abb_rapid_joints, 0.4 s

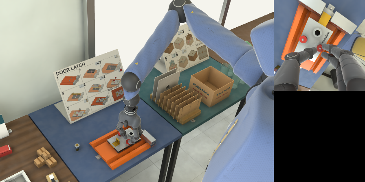R joints 101 26 -123 119 -62 -4 -7, 610 -87 74, 0 -1 -100, -99 -11 0, 12, tips 0 -18 176, 15 17 178, -15 17 178. Torso joints 808. Base. Camera 73 861 1283, 37 -68 -64, -85 -52 7
MoveAbsJ [101.0,26.0,-122.6,119.1,-61.6,-4.5,-7.2], vmax, fine, tool0;
g_MoveTo 12.4;
Set_thumb [0.0,-17.8,176.1];
Set_index [15.2,17.1,177.6];
Set_middle [-15.2,17.1,178.1];
Set_torso [807.9];
Set_base [0.0,0.0,0.0];

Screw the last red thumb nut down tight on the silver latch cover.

MoveAbsJ [103.6,24.5,-125.9,119.5,-58.4,-3.4,-50.3], vmax, fine, tool0;
g_MoveTo 12.2;
Set_thumb [0.0,-17.2,176.1];
Set_index [15.2,16.7,177.5];
Set_middle [-15.2,17.2,178.0];
Set_torso [806.1];
Set_base [0.0,0.1,0.0];
